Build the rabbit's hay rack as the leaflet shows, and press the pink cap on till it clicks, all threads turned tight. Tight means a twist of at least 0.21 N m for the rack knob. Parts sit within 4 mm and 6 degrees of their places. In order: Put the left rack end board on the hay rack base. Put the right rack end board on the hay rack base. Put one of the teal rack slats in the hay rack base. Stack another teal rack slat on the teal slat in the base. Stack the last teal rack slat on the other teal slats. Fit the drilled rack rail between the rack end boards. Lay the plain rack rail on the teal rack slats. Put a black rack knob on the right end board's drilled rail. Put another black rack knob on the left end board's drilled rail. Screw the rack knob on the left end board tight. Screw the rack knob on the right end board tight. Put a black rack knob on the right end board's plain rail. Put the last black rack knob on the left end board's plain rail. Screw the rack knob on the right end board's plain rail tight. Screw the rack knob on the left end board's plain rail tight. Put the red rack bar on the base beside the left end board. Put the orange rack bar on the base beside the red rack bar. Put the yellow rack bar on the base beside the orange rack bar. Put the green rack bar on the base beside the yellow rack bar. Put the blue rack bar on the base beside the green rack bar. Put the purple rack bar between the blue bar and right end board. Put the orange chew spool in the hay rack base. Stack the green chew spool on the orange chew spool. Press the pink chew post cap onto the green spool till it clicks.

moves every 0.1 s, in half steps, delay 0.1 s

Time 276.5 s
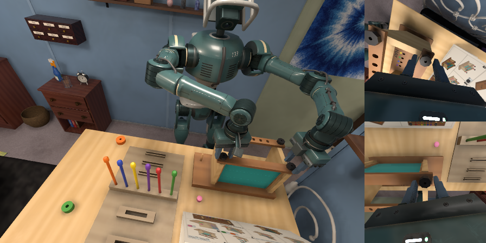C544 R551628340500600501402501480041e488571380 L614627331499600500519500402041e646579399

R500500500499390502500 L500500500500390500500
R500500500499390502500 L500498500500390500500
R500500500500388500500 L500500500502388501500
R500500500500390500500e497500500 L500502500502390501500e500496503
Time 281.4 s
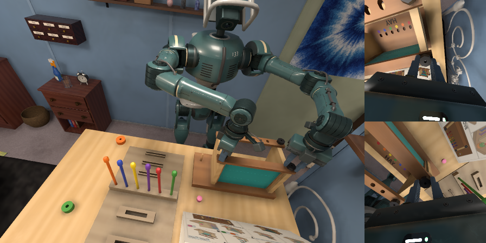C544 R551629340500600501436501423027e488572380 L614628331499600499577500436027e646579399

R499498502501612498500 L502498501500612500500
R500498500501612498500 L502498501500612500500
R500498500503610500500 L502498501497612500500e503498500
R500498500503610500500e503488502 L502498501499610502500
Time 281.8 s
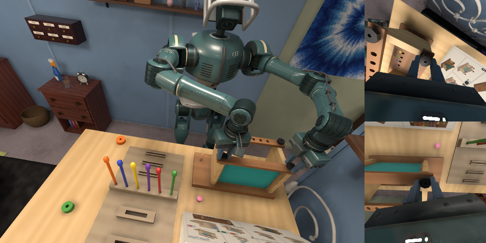C544 R551629340500600501401500487027e488571380 L614628331499600500513500401027e645579399

R500498500500610500500 L502498501500610500500
R500498500500610500500 L502498501497610500500
R500498500500612500500 L502498501497610500500
R500498500500612500500 L500498500500610500500e500496503
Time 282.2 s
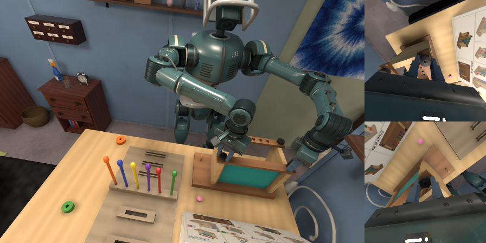C544 R551629340501600501431500572027e488568381 L614628331499600500427499432027e646580399

R500498500501610498500 L500498500500612500500
R500498500503598500500 L500498500499598502500
R500498500500576500500 L500498500499576502500
R500498500500548500500 L500498500499548502500
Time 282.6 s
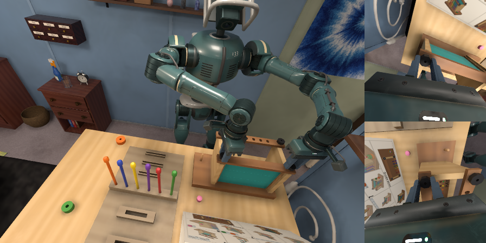C544 R551629340501600501497500600027e488566381 L614628331500600500400500497027e645580399

L500498500499522502500
R500498500500504500500
hold
hold
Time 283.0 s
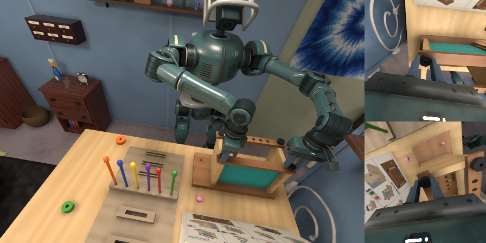C544 R551629340501600500526500597027e489565381 L614628331500600500404500527027e646580399

hold
hold
L500496500
hold
hold
R500498500501500498514 L500496500499500502514
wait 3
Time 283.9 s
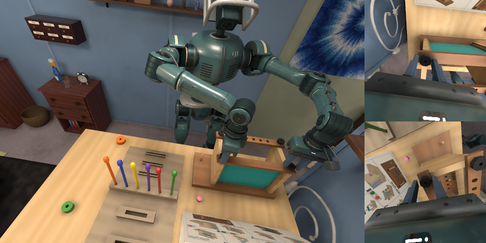C544 R551628339501600501527499596036e488565381 L614627331499600499404500527034e646580399

R500502500500488500500 L500502500500486500500
R500500500499464502500 L500500500500464500500
R499500502499436502500 L500500500500438500500e500492500
R499500502500410500500 L500500500501410498500
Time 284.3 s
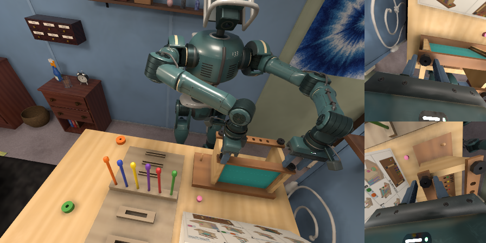C544 R551628339501600500514499599041e488566381 L614627331499600499401499515041e646580399

R500500500500396500500 L499500502502396501500
R501500498500390500500 L499500502502390501500
R502500501500390500500e501504498 L502502501502388501500e499496502
R500500500498392499500 L500502500500390500500
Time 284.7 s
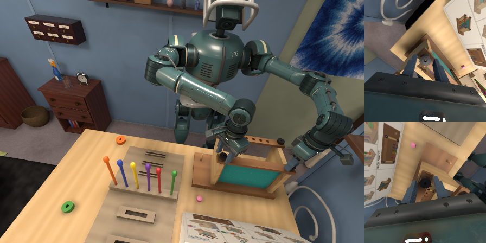C544 R551629340501600501442499582041e488568380 L614627331499600499418499443041e646580399

R500500500498390499500 L500498500500390500500
R500500500499390502500 L500498500500392500500
R500500500499390502500 L500500500502392501500e498492499
R500500500500388500500 L500500500502388501500
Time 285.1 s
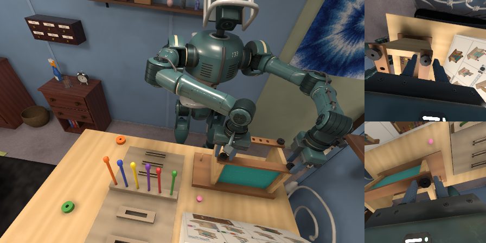C544 R551628340500600501401500512041e488570380 L614627331499600499487499401041e646579399

R498500499498388499500 L500498500500388500500
R498500499498390499500 L500502500502390501500
R500500500500390500500 L501502498502390501500
R500500500500390500500 L500500500501390498500e499494502
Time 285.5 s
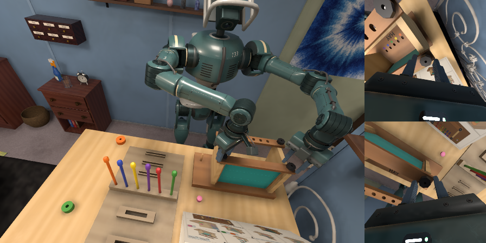C544 R551628339500600501426501433041e488572380 L614627331499600499566500425041e646579399

R502500501500390500500 L500498500501390498500
R500500500500390500500 L500498500500388500500
R500502500500390500500 L500502500500388503500e503496502
R500500500498390499500 L500502500502390501500
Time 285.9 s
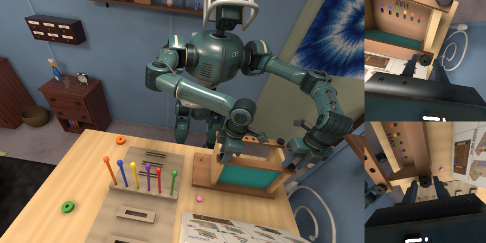C544 R551628340500600501501501400041e488574380 L614627331500600499600500500041e646578399

R500498500498388499500 L500498500500390500500
R500500500500388500500 L499500502500390500500
R500502500500390500500 L500500500502390501500e498498499
R500500500498390499500 L500500500502390501500
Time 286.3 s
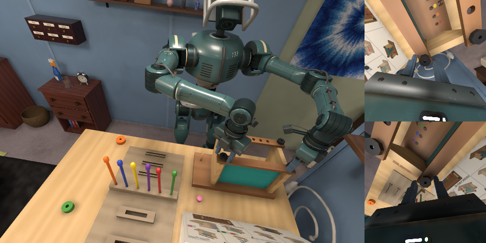C544 R551628340500600501575500434041e487576379 L614627331500600499566501575041e646578399

R500500500498390499500 L500500500500388500500
R500500500499390502500e502498501 L500500500500388500500e502494501
R500500500499402502500 L500500500500402500500
R500500500500424500500 L500500500500426500500
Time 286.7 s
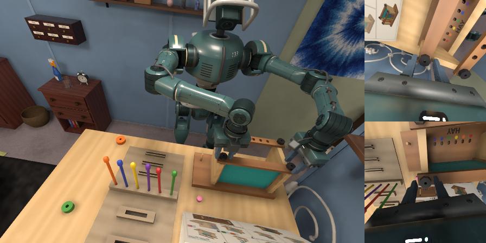C544 R551629340501600500599499513041e487576379 L614627331499600499487501599041e646577399

R500500500500452500500 L500500500500452500500
R500500500500480500500 L500500500500480500500
R500500500
hold
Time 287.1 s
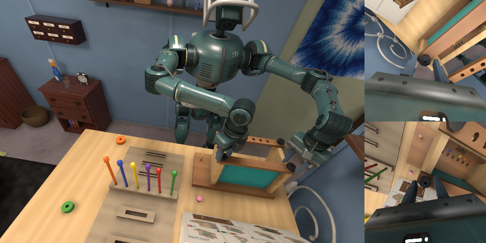C544 R551629340501600501587499550041e487577379 L614627331500600499451501587041e646577399

hold
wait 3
L500502500
hold
hold
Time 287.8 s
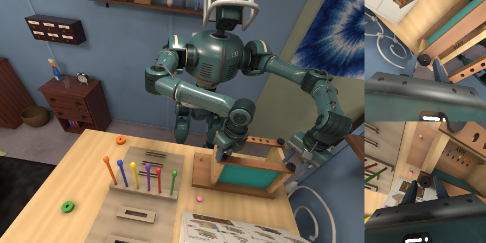C544 R551629339501600501587499550041e487577379 L614627331500600499451501587041e646577399

hold
R500500500500500500460 L500500500500500500460
hold
hold
hold
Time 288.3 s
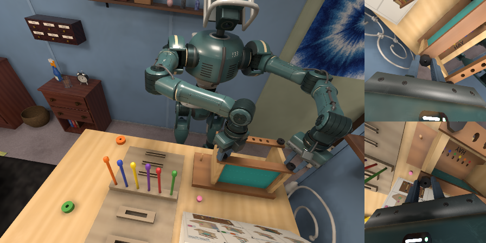C544 R551629339501600501587499550029e487577379 L614628331500600499451501587028e646577399

hold
hold
R500500500500514500500 L500500500502512501500
R500500500500536500500 L500500500500536500500
R500500500500562500500 L500500500500564500500
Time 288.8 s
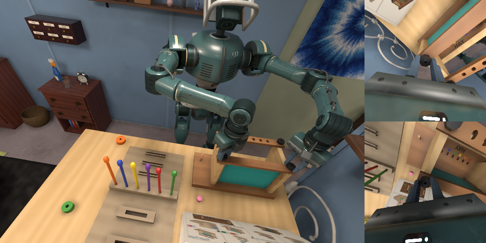C544 R551629339501600501589499546027e487577379 L614628331499600499454500589027e646577399

R500500500500590500500 L500500500500590500500e498496499
R500500500500606500500 L499498502500604500500
R500500500502610501500 L499498502500610500500
R500498500502610501500 L499498502500612500500
